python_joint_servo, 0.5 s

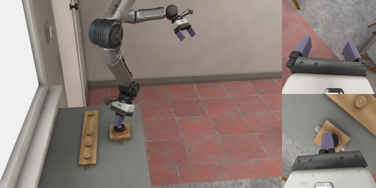R joints -46 45 -34 91 5 -60 5, -122 -435 68, -35 -35 -87, -71 71 0, 0. L joints -26 2 -1 121 42 -65 127, 314 132 265, 47 -60 -64, -75 -65 6, 94. Torso joints 629. Base. Camera -108 -1610 911, 7 86 -51, 100 -9 -1
right.servo_j([-0.808, 0.777, -0.588, 1.587, 0.087, -1.046, 0.087])
right.gripper.move(0.000)
left.servo_j([-0.449, 0.029, -0.016, 2.115, 0.731, -1.129, 2.211])
left.gripper.move(0.094)
torso.move(0.629)
base.move(0.000, 0.000, 0.000)

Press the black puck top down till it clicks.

right.servo_j([-0.780, 0.752, -0.597, 1.533, 0.086, -1.023, 0.072])
left.servo_j([-0.448, 0.031, -0.015, 2.116, 0.731, -1.130, 2.212])
